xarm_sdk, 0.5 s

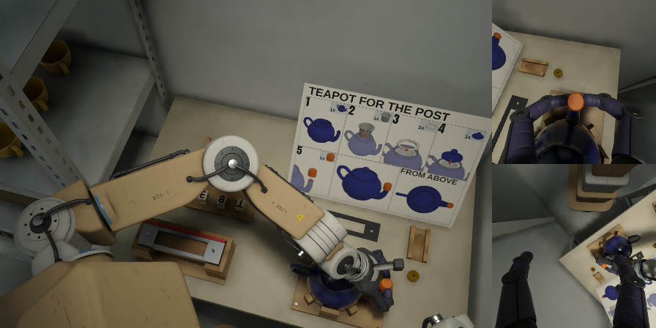R 369 -180 1125, 0 0 -100, 0 100 0, 126, tips 0 -74 146, 0 74 147. L 522 -42 909, 49 -35 -80, -58 -82 0, 18, tips 0 20 129, 0 -15 130. Base. Camera 146 -128 1954, 24 42 -87, 83 -56 -4
right.set_servo_cartesian([368.8, -180.2, 1125.4, 179.9, -0.1, 180.0])
right.set_gripper_position(850)
right.move_thumb(0.0, -74.4, 146.1)
right.move_index(0.0, 73.6, 146.7)
left.set_servo_cartesian([522.3, -41.8, 909.5, -179.9, -37.0, -35.5])
left.set_gripper_position(122)
left.move_thumb(0.0, 19.7, 129.0)
left.move_index(0.0, -14.9, 129.7)
base.move(0.0, 0.0, 0.0)

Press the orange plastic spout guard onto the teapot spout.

right.set_servo_cartesian([368.6, -180.2, 1125.4, 180.0, 0.0, 180.0])
left.set_servo_cartesian([521.9, -40.6, 907.3, -179.9, -37.1, -35.4])
left.set_gripper_position(252)
left.move_thumb(0.0, 30.6, 130.2)
left.move_index(0.0, -27.8, 130.1)
